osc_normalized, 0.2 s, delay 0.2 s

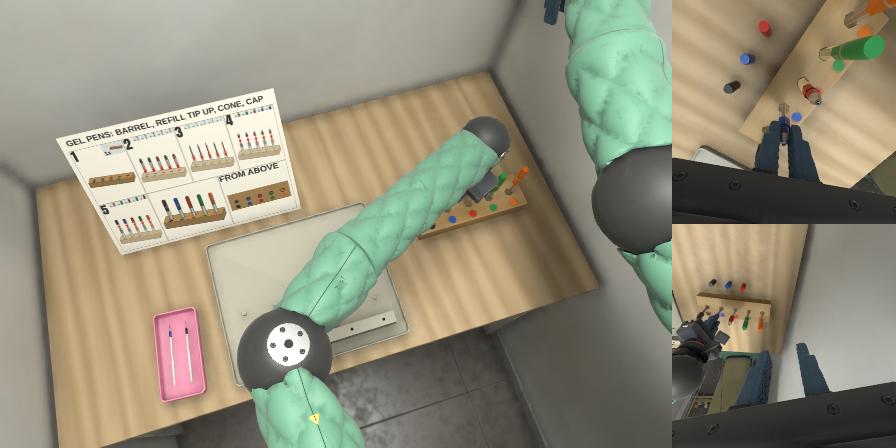R 993 -385 414, -30 -8 -95, 28 -96 0, 30. L 849 -186 122, 0 0 -100, -96 -29 0, 11. Base. Camera 534 220 1068, 34 -14 -93, -38 -92 0

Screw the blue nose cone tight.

[0.000, 0.000, 0.000, 0.000, 0.000, 0.000, 0.46, 0.004, -0.001, -0.002, 0.001, 0.003, -0.651, 0.86, 0.000, 0.000, 0.000]
